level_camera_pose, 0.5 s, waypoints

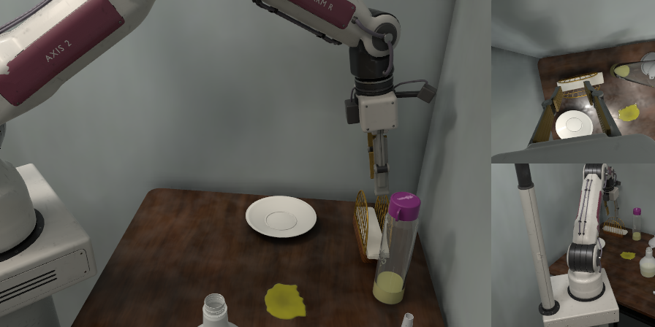R 251 473 781, 17 99 -1, -7 0 -100, 51. Camera 617, 0 49 87, 100 0 0
R563618445517599499493500400051

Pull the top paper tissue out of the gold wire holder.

R561633440510600499495500400051
